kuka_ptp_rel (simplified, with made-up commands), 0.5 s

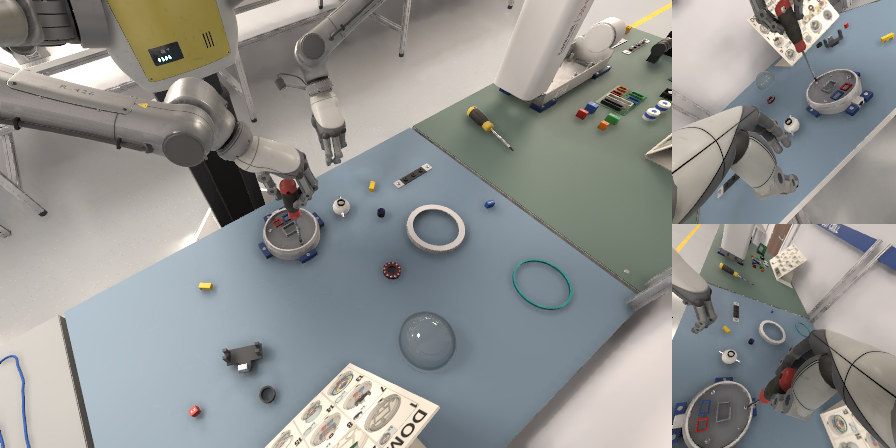R joints 102 48 -105 98 -82 28 -166, 592 5 208, 0 0 -100, 57 82 0, 26, tips 15 28 134, 25 69 135, 7 71 135, -11 65 132. L joints 85 67 -104 142 -148 65 -79, 432 192 94, 0 0 -100, -98 20 0, 42, tips 14 -22 134, 26 -80 135, 7 -80 135, -11 -44 71. Torso joints 780. Base. Camera 1014 -154 705, -50 31 -81, 57 82 -4

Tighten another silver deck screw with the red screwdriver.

R: PTP_REL {A1 -0.48, A2 -0.30, A3 -0.19, A4 -0.24, A5 -0.55, A6 -0.40, A7 0.21}
R: GRIP(11.0)
L: PTP_REL {A1 0.01, A2 0.00, A3 -0.01, A4 -0.07, A5 0.03, A6 -0.07, A7 -0.04}
L: GRIP(41.8)
